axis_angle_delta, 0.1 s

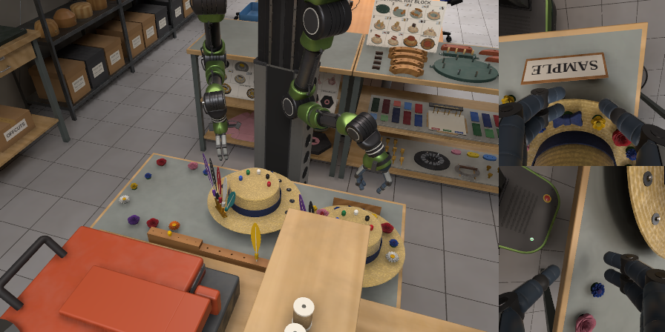R 211 -105 63, 31 30 -90, 80 43 42, 52, tips 0 -35 146, 12 34 147, -12 34 147. L 190 488 130, 0 0 -100, -3 100 0, 40, tips 0 29 146, 12 -28 146, -12 -28 146. Base. Camera 1324 677 1086, -67 -40 -62, -51 86 -1

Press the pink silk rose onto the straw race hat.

right position: 1.2 -3.6 -0.1; rotation: -0.38 -0.20 0.90 22.1; gripper: 5.2; thumb: 0.0 0.0 0.0; index: 0.0 0.0 0.0; middle: 0.0 -0.1 0.0
left position: 0.0 0.0 0.0; rotation: -0.64 0.77 0.06 0.1; gripper: 3.9; thumb: 0.0 0.0 0.0; index: 0.0 0.0 0.0; middle: 0.0 0.0 0.0
base: 0.0 0.0 0.0
